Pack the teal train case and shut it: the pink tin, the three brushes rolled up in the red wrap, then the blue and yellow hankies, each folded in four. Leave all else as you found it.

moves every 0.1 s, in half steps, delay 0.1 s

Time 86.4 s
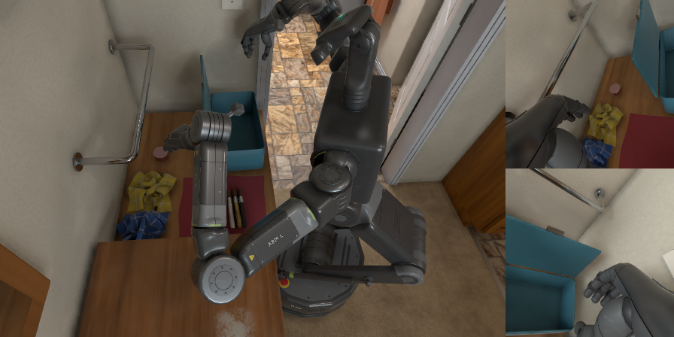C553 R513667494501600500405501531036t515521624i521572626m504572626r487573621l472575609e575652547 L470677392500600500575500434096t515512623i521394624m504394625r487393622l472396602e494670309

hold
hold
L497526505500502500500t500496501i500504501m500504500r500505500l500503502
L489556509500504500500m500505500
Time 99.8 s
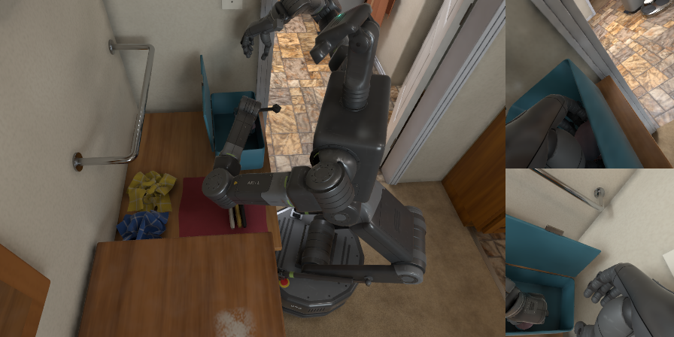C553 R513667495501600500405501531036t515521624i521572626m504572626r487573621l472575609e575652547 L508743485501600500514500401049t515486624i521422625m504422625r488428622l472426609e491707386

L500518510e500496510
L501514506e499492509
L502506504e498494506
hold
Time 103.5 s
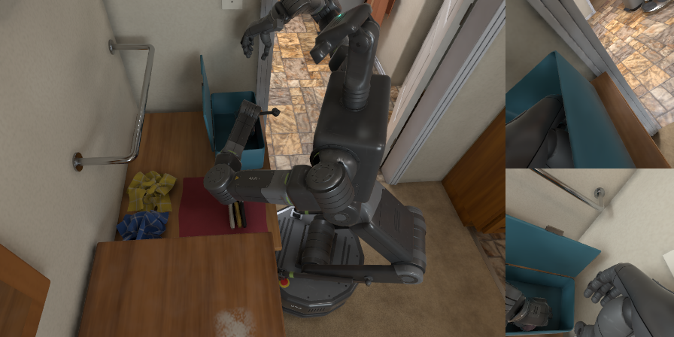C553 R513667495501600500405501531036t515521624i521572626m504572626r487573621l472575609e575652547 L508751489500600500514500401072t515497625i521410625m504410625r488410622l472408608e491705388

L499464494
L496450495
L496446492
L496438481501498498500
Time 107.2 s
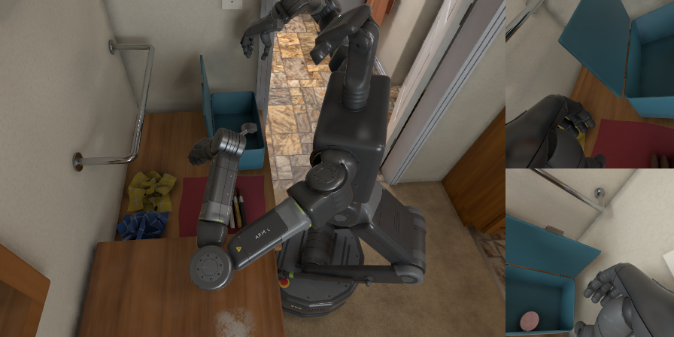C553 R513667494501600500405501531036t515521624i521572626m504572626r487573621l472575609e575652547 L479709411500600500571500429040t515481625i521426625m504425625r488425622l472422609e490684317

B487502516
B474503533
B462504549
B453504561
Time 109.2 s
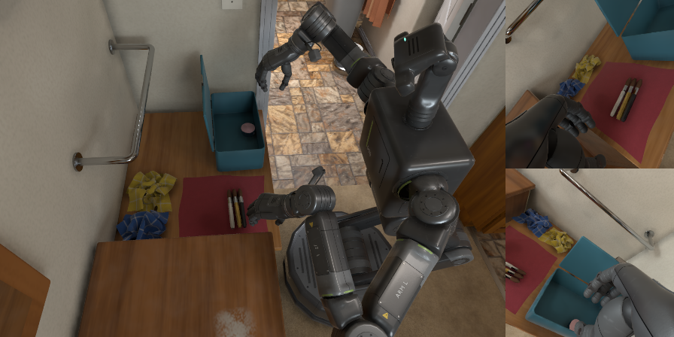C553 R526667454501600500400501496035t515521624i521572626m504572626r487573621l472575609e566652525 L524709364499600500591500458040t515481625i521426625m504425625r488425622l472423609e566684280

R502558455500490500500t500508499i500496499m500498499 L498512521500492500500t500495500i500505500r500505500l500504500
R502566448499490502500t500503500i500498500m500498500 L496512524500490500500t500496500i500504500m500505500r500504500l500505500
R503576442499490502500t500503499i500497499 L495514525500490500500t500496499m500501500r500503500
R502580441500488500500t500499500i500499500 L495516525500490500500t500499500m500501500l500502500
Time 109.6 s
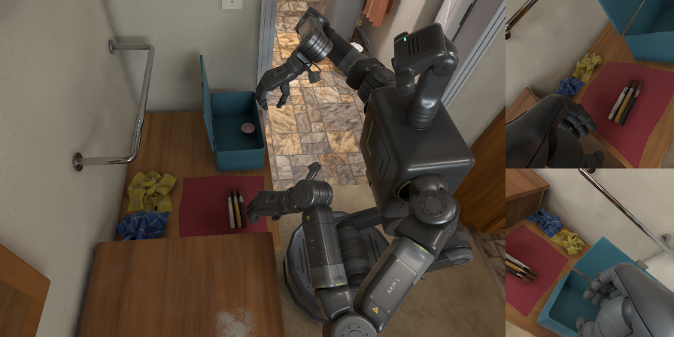C553 R526680444500600500401500489026t515527624i521568625m504569625r487568621l472570609e562655522 L523712368500600500593500464028t515475625i521432625m504431625r488431622l472428609e562687284

R502586441500488500500t500502500i500499500 L498520525500490500500t500497499i500502499l501501500
R502588443499488502500t501507499i500497500m500498499e463534470 L497522522500490500500t500492499i499505499m500502500
R500586450499490502500t500499500i500501500m500499499 L496524517500490500500t500499500i500501500m499500500
R498584457499490502500t500497501i500501500m501500500 L498526513500490500500t500496499i500502500m500501500
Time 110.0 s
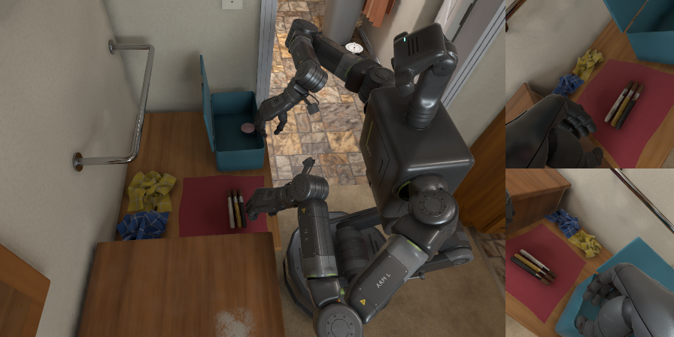C553 R526698432500600500402500481020t516531623i521565625m504567625r487568621l472570609e553662516 L521717373500600500596500471021t515470624i521435625m504432625r488432622l473430609e557690290

R493588464500490500500 L499536509500490500500t499505501i500497501
R487590469500492500500m500501501 L499548504500492500500
R479592474499492502500 L499562502500492500500
R474590475499492502500e496548485 L500570500500492500500
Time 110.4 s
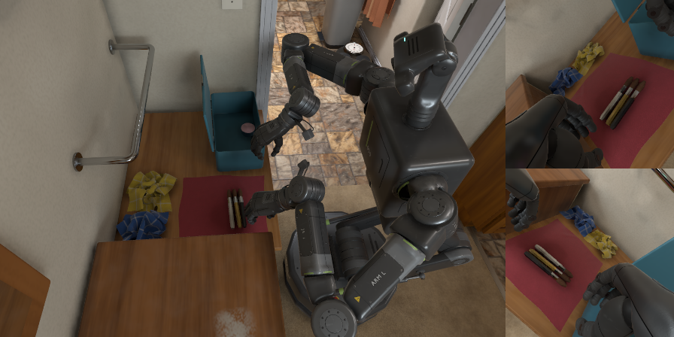C553 R524717425501600500403501475026t515526625i521567625m504568626r487568621l472570609e548672511 L521726375500600500597500477025t515473624i521433626m504433625r488432622l473430609e557695293

R476586481e498542489 L500568500
R480576487499496502500 L500560500501496503500
R487566494 L500552500
R493556500 L502542501e511512498
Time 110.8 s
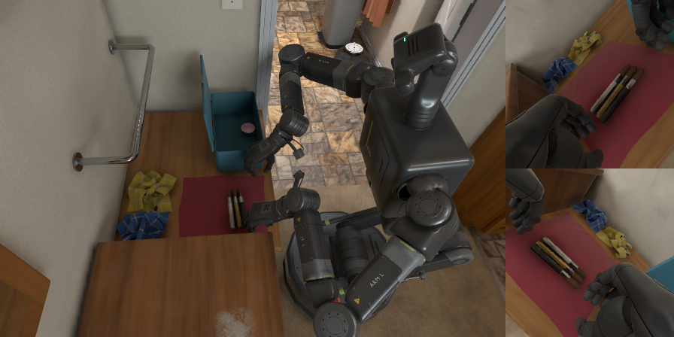C553 R519735421500600500404500471026t515526625i521567625m504568626r487568621l472570609e547682508 L520740375500600500598500481026t515474624i521433626m504433625r488432622l473430609e561702293

R497550501 L503534499500500500500
R497548501 L503532499
R500544500 L503530499
R500536500 L501526498
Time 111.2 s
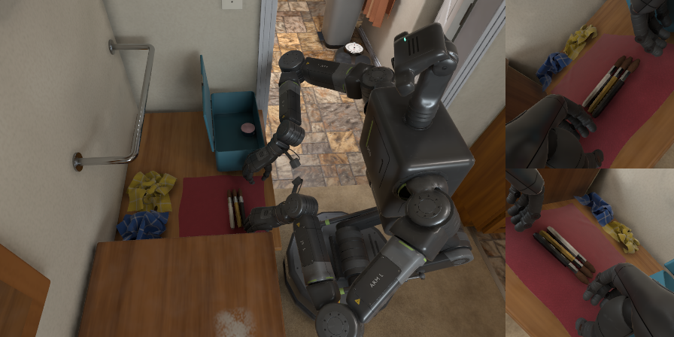C553 R518746421500600500404500471026t515526625i521567625m504568626r487568621l472570609e549688508 L520747375500600500598500481026t515474624i521433626m504433625r488432622l473430609e563705293

R500528500 L501520498
R500522500 L500514500
R500512500e497500498 L500506500
hold
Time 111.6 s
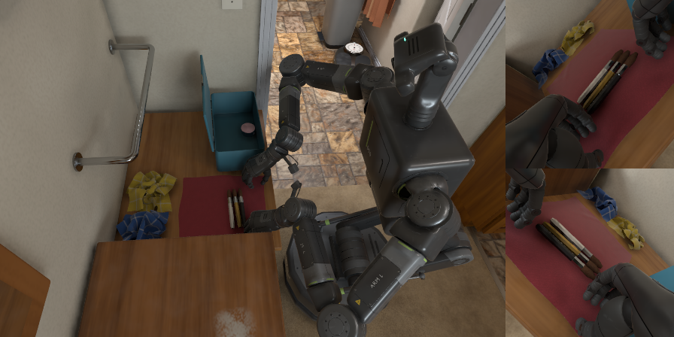C553 R518752421500600500404500471026t515526625i521567625m504568626r487568621l472570609e550691507 L520751375500600500598500481026t515474624i521433626m504433625r488432622l473430609e565707293

L503498499
hold
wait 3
L500500500
R503500499 L500502500
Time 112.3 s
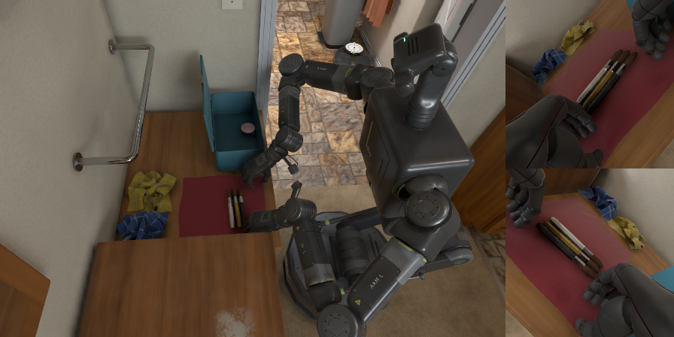C553 R518752421500600500404500471026t515526625i521567625m504568626r487568621l472570609e550691507 L521752375500600500598500481026t515474624i521433626m504433625r488432622l473430609e565707293

R503502499 L502502501
R503504499 L503502499
R500502500 L503502499
R500502500 L503502499
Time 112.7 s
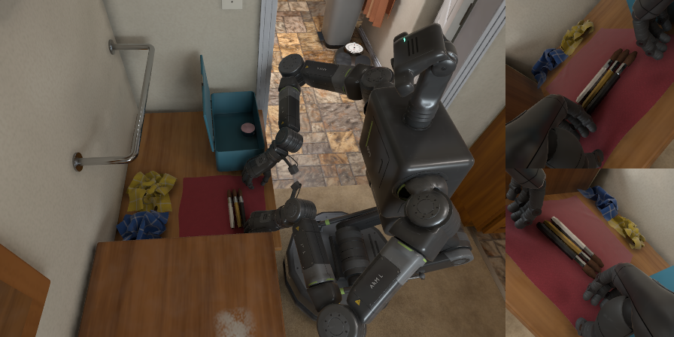C553 R518752421500600500404500471026t515526625i521567625m504568626r487568621l472570609e550691507 L520752375500600500598500481026t515474624i521433626m504433625r488432622l473430609e565707293

R500502500 L502502501
R503504499 L502502501
Lt501500500
hold
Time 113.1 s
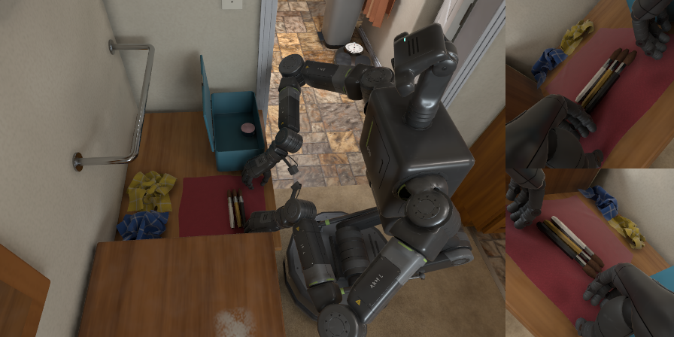C553 R518753421500600500404500471026t515526625i521567625m504567625r487568621l472570609e550691507 L520753375500600500598500481026t514474624i521433626m504433625r488432622l473430609e565708293

hold
Rt500506500i500496500m500495500r500496500l500495500 Lt501495500i500506500m500504500r500505500l500505500
R502502501
Ri500496500m500494500r500496500l500494500 Lt500495500i500506500m500505500r500505500l500505500
Rt500506500i500496501m500494500r500496500l500494500 L501502498t500496500i500507500m500505500r500505500l500505500
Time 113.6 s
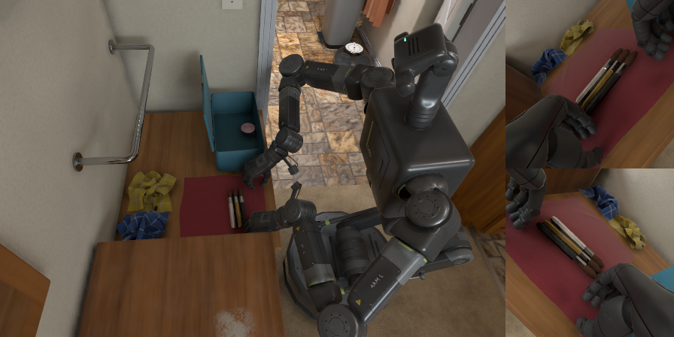C553 R518753421500600500404500471019t515529625i521564625m504563626r487565621l472566610e550691507 L520753375500600500598500481018t515470624i521437626m504436625r488436622l473434609e565708293

Rt500506500i500496501m500494500r500496500l500494500 Lt500496500i500506500m500505500r500505500l500505500
Rt500506500i500495500m500494500r500496500l500494500 Lt500496500i500507499m500505500r500506500l500505500
R502502501t500507499i500493499m500494499r500496500l501494500 Lt500495500i500508499m500505500r500506500l500506500
Rt500506499i500493499m500494499r500496500l501494500 Lt500495500i500507499m500505500r500506500l500506500
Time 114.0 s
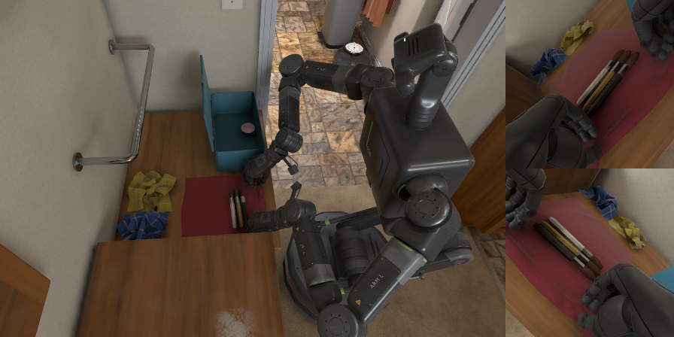C553 R518753421500600499404500471008t515535625i521559626m504557626r487560621l472558610e550691507 L520753375500600500598501481009t515466625i521443626m504442625r488443622l473440609e565708293

Rt500506500i500494500m500494500r500496500l500494500 Lt500495500i500507500m500505500r500506500l500506500
Ri500495500m500495500r500496500l500494500 Lt500494500i500507499m500505500r500506500l500506500
Rt500505500i500494500m500495500r500496500 L501500498t500494500i500505499m500505500r500506500l500506500
Rt500507499i500493498m500495499r500495500l500497499 Lt500493500m500505500
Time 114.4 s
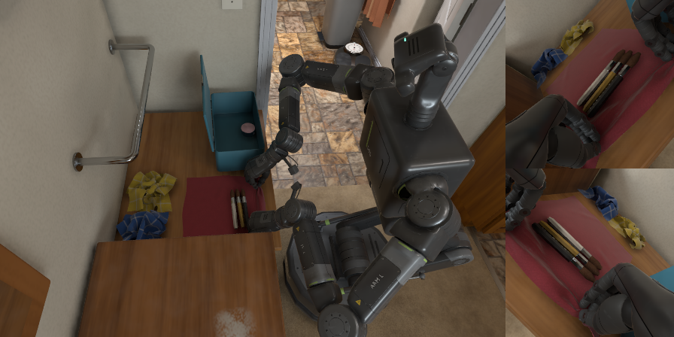C553 R518753421500600499404500471000t515539625i521553626m504551626r487555621l472551610e550691507 L521753375500600500598500481000t515462625i521450625m504448625r488450622l472448610e565708293

Rt500507499r500495500 Lt500492499m500505500
Rt501513496i499493498m501496498r500494500 Li500502499m500501499
R502502501t502524491i498490496m501493497 Lt501485495i499508497m500503498
Rt504531486i498488494m501491495 Lt502477490i498513494m500505496
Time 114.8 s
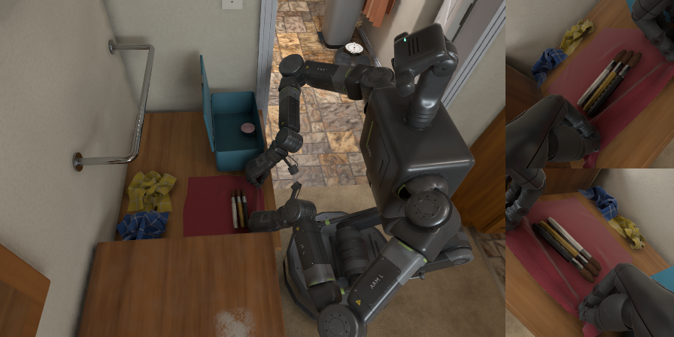C553 R518752421500600499404500471000t514541626i521547625m504549626r487549622l472549609e550691507 L520753375500600500598500481000t515459626i522450626m504451625r488453622l472451610e565708293

Rt504529487 Lt503472487i498517493m501507497
L500502500m501506497
Ri497487494
hold
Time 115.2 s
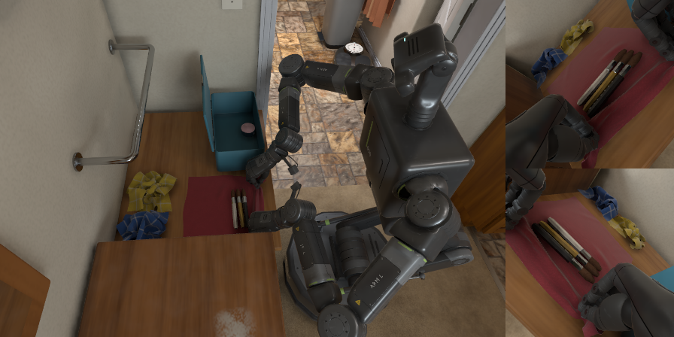C553 R518753421500600500404500471000t513544625i523547624m502549626r487547621l472549609e550691507 L520753375500600500598500481000t513456624i519449626m505452625r488453622l472451610e565708293

hold
hold
hold
R502504501
hold
R502502501
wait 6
R501494503 L503494499
R499488502 L500486500
R497480501 L498476499
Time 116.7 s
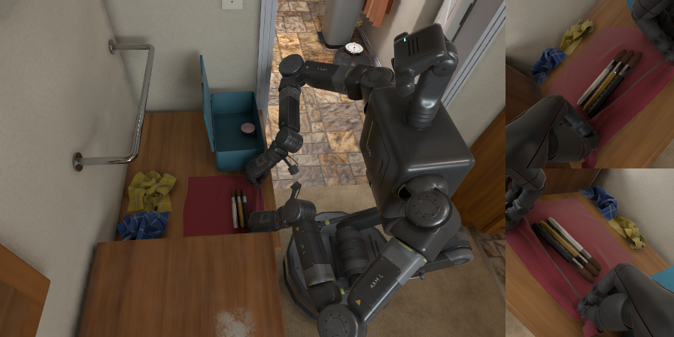C553 R518752421500600500404500471000t513544625i523547624m502549626r487547621l472549609e550691507 L520753375500600500598500481000t513456624i519450626m505452625r488453622l472451610e565708293

R498476499 L497474501
R496474499 L496474499
R494474498 L493474500
R489474498 L490474500
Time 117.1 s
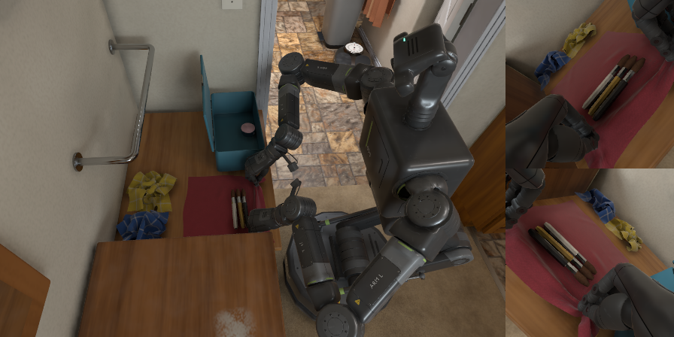C553 R517748421500600500404500471000t513548623i523547625m502549626r487547621l472549609e549689507 L520748375500600500598500481000t513456624i519450626m505452625r488453622l472451610e564706293

R487474498 L488474499t502501500i502500500m499498500r500496500l500496500
R488480499 L489478498
R491484499 L491484499
R496490499 Lt501495498i500502499
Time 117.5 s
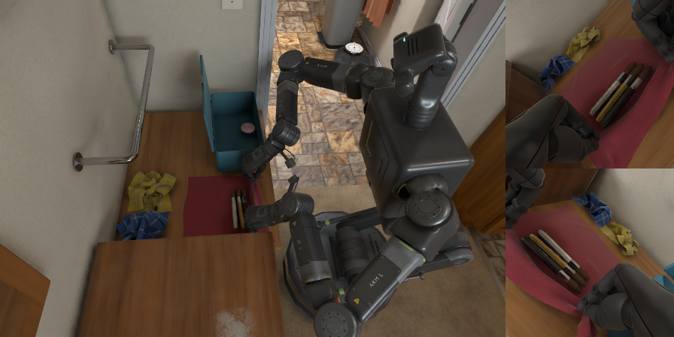C553 R514744421500600500404500471000t513548623i523547625m502550626r487547621l472549609e548687507 L517743375500600500598500481000t514458625i521450626m504451625r488450622l472448609e562704294

L500496500t501496499i500500499
Lt501497499
Li500499500
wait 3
Li501498500
hold
Lt501497499
Lt501498499
Li501495501
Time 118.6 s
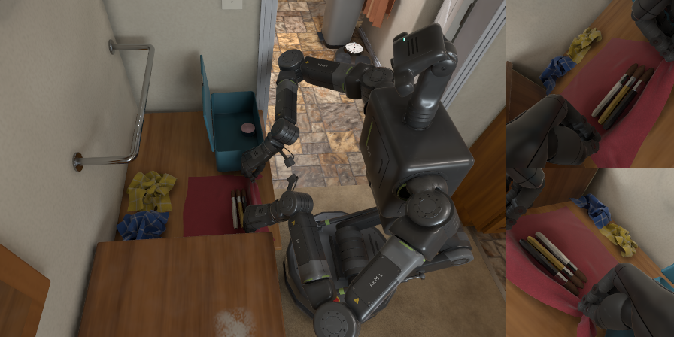C553 R513743421500600500404500471000t513548623i523547625m502550626r487547621l472549609e548687507 L516743375500600500598500481000t513459625i522451625m504450625r488449622l472447610e561703294

L504500501t501503500i501491503m500495501r500495500l499495500
L510502500500498500500t501513500i501484502m500488501r500489500l499486500
L513504499t501520500i500482500m500484500r500478501l500483500
L514504500500498500500i499483500m500483500r500483500
L514506500500496500500i499488499l501491500
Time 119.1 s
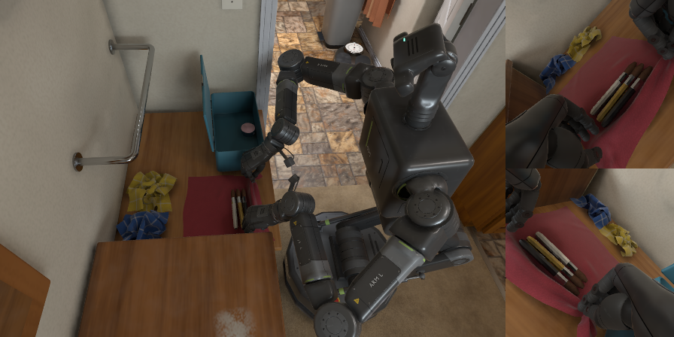C553 R513743421500600500404500471000t513548623i523547625m502550626r487547621l472549609e548687507 L518743375500600500598500482022t514473625i522436627m504437626r488434623l472433610e562704294

L516508498t500503500i499494499r500497499
L513508499i500499499
L513508499500498500500t501499500i500501499
L512510501
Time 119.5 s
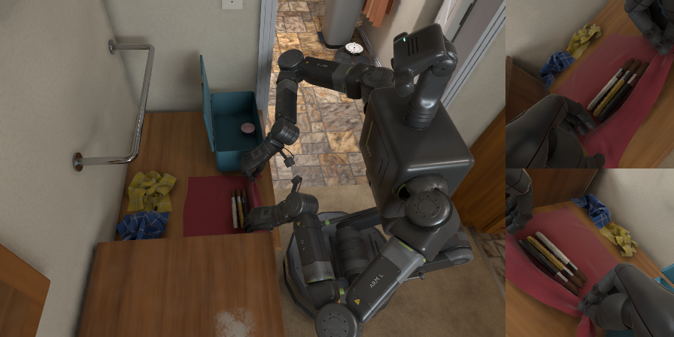C553 R513743421500600500404500471000t513548623i523547625m502550626r487547621l472549609e548687507 L520745375500600500599500484036t514479625i521427626m503428626r488428622l472426610e563706294

L509512501e504500498
L507514500
L506514499
L506518499
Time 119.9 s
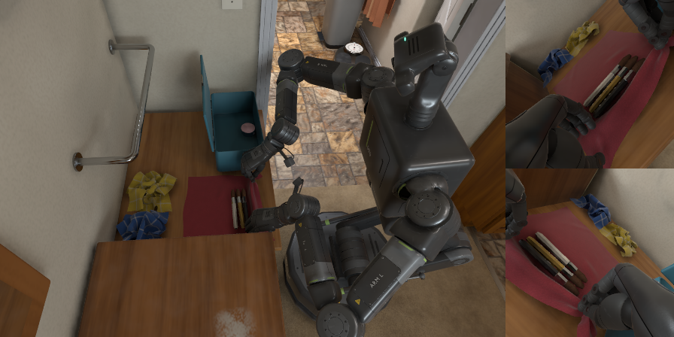C553 R513743421500600500404500471000t513548623i523547625m502550626r487547621l472549609e548686507 L522748375500600500599500484035t515478624i521428625m503428626r488427622l472426610e564706293

L504516501
L504512501
L504508501
L503504499
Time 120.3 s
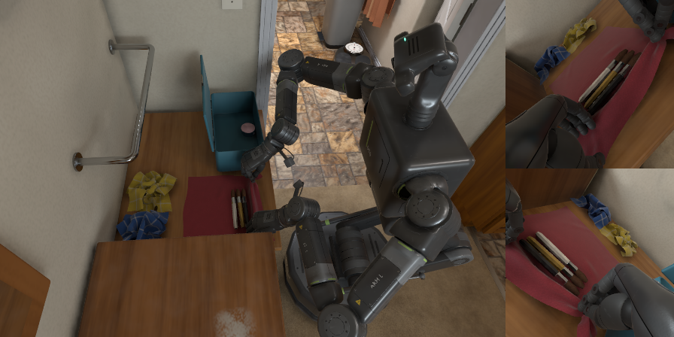C553 R513743421500600500404500471000t513548623i523547625m502550626r487547621l472549609e548686507 L523751375500600500599500484035t515478624i521428625m503428626r488427622l472426610e565708293

hold
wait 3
L501500498
hold
L500502500
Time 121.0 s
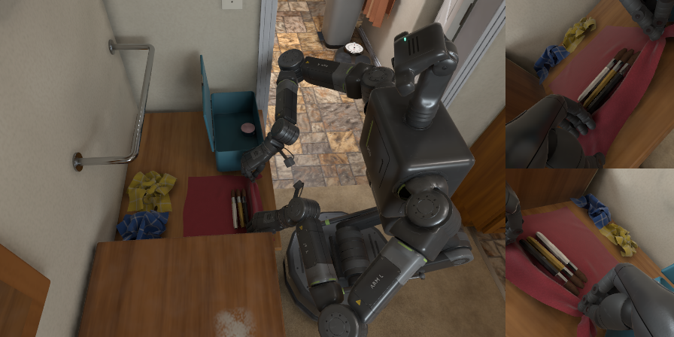C553 R513743421500600500404500471000t513548623i523547625m502550626r487547621l472549609e548686507 L523752375500600500599500484035t515478624i521428625m503428626r488427622l472426610e566708293

L502502501
L502502501
L503502499m501500499
hold
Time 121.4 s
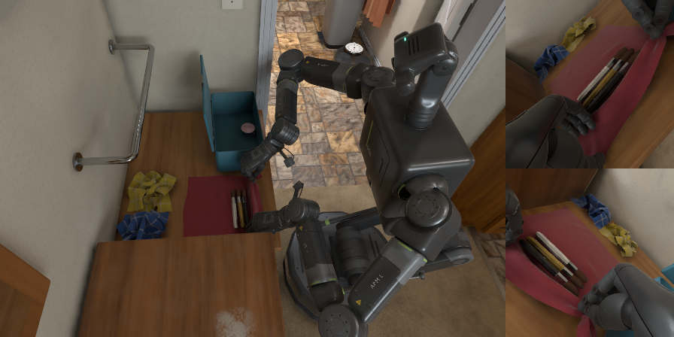C553 R513743421500600500404500471000t513548623i523547625m502550626r487547621l472549609e548686507 L523753375500600500599500484035t515478624i521429625m504428625r488427622l472426610e566708293

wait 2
Lt500498500i500502500m500502500r500503500l500501499
Lt500495500i500504500m500504500r500505500l500503499
Lr500505500l500504500
Lt500495500i500504500m500504500r500505500l500505500
Lt500496500i500504500m500504500r500505500l500505500
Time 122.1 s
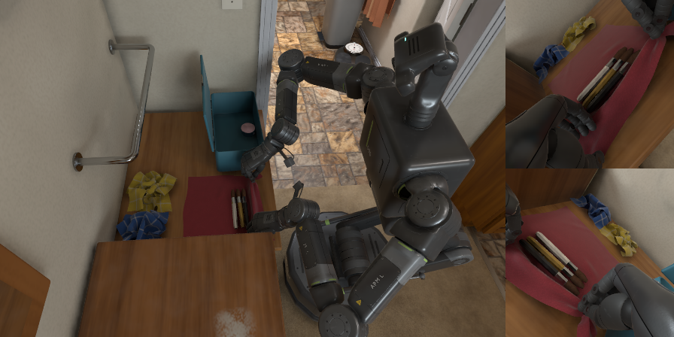C553 R513743421500600500404500471000t513548623i523547625m502550626r487547621l472549609e548686507 L523753375500600500599500484028t515475624i521431625m504432625r488432622l472429609e566708293

Lt500496500i500504500m500504500r500505500l500505500
Lt500496500i500504500m500504500r500505500l500505500
Lt500495500i500504500m500504500r500505500l500505500
Lt500495500i500504500m500504500r500505500l500505500
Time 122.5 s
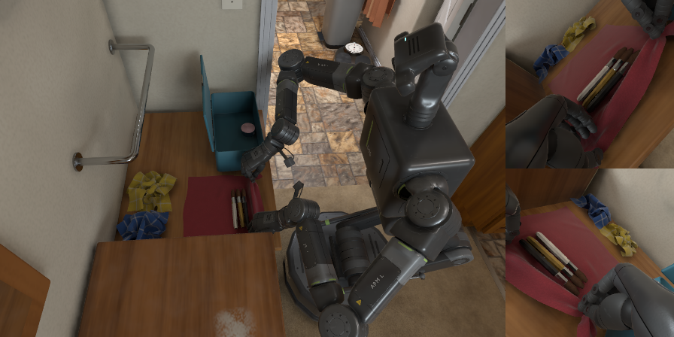C553 R513743421500600500404500471000t513548623i523547625m502550626r487547621l472549609e548686507 L523753375500600500599500484020t515471624i521436625m504436625r488438622l472435609e566708293

Lt500495500i500505500m500504500r500505500l500505500
Lt500495500i500505500m499504500r500505500l500505500
Lt500495500i500505500m499504500r500506500l500505500
Lt500494500i500505500m500504500r500506500l500505500
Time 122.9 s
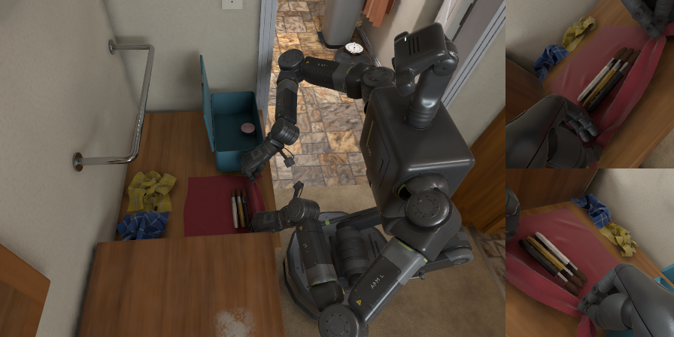C553 R513743421500600500404500471000t513548623i523547625m502550626r487547621l472549609e548686507 L523753375500600500599500484011t515467625i521441626m504441625r488444622l472441609e566708293

Lt500494500i500506500m500504501r500506500l500505500
L503500499t500494500i499506500m500505501r500506500l501505500
Lt500493500i499507499m500505500l501505500
Lt500493499i500507498m500507499
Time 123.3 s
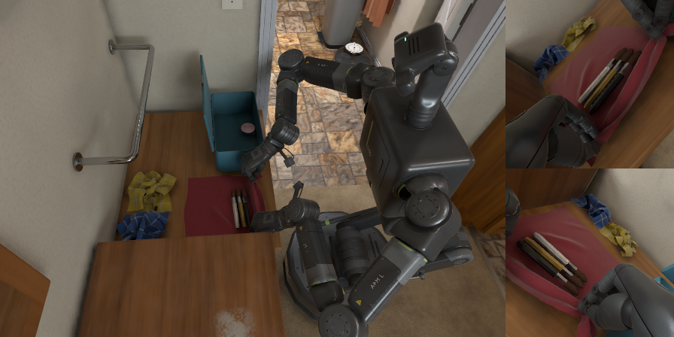C553 R513743421500600500404500471000t513548623i523547625m502550626r487547621l472549609e548686507 L523753375500600500599500484000t515461625i521446626m504446626r487451622l472448609e566708293

L503502499t500492499m500506499
Lt501488495i499508497m501504498
Lt502478491i498513495m501506497
Lt503468486i497519492m501509495
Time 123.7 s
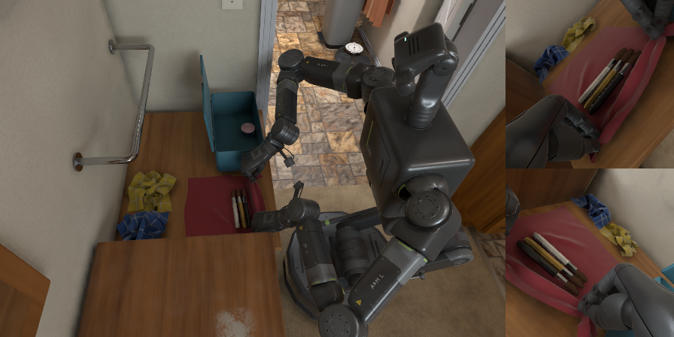C553 R513743421500600500404500471000t513548623i523547625m502550626r487547621l472549609e548686507 L523753375500600500599500484000t515459626i522447626m504450626r487453622l473451609e566708293

hold
L501500498
hold
hold
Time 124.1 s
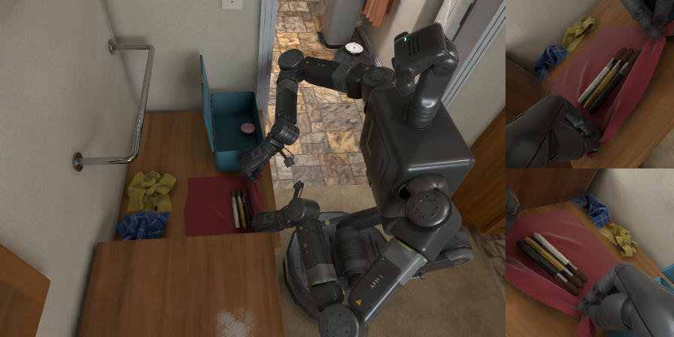C553 R513743421500600500404500471000t513548623i523547625m502550626r487547621l472549609e548686507 L523753375500600500599500484000t515457625i523448626m503451626r487453622l473451609e566708293

hold
L503502499
hold
Lm502509496
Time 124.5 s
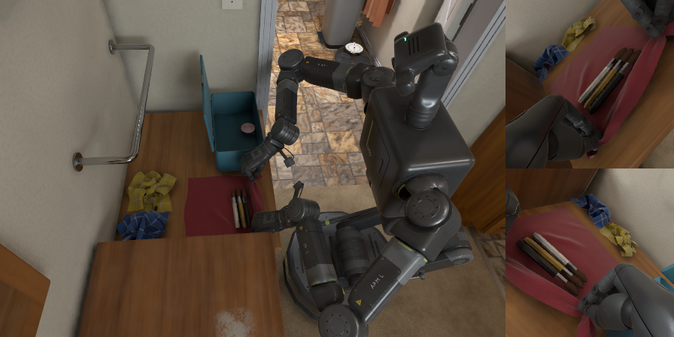C553 R513743421500600500404500471000t513548623i523547625m502550626r487547621l472549609e548686507 L523753375500600500599500484000t514457625i523448626m503450626r487453622l473451609e566708293

hold
hold
hold
L502502501
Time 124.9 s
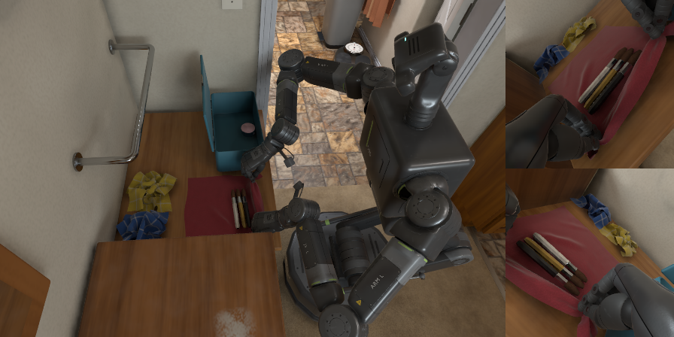C553 R513743421500600500404500471000t513548623i523547625m502550626r487547621l472549609e548686507 L523753375500600500599500484000t515457625i524448626m505450626r487453622l473451609e566708293

L502498501
L500492500
L500488500m499510495
L497480501
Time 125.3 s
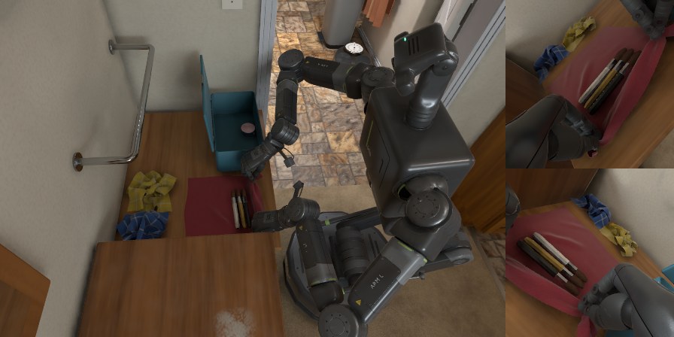C553 R513743421500600500404500471000t513548623i523547625m502550626r487547621l472549609e548686507 L523752375500600500599500484000t515457625i524448626m506450627r487453622l473451609e566708293

L496476499
L493474500502502501500
L491476499
L488476499500504500500
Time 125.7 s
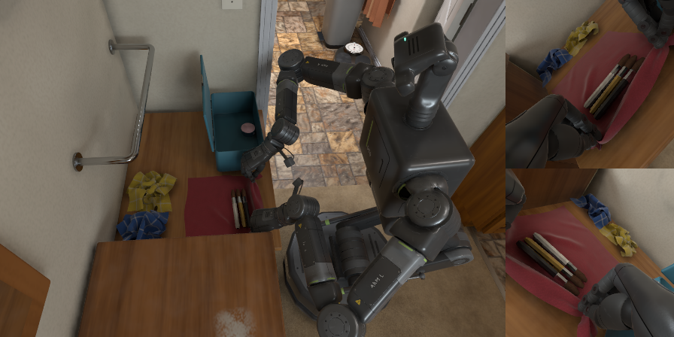C553 R513743421500600500404500471000t513548623i523547625m502550626r487547621l472549609e548686507 L521748375500600500599500484000t513451624i524448626m503452625r487453622l473451609e565707293

L487478498
L486480500500504500500
L490484500
L496488499
